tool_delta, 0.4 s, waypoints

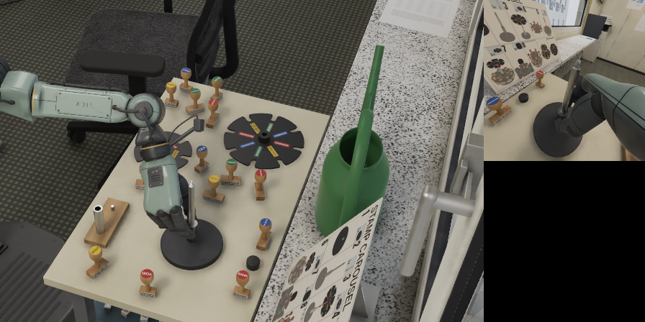R -57 1238 1061, 41 91 -5, -13 0 -99, 9, tips 19 36 148, 21 75 150, 8 54 75, -13 51 68. Camera 2032, 3 70 71, 100 -4 0

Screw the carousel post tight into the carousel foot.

R501498500477500552491t501507498i501491498m500500500r500499501
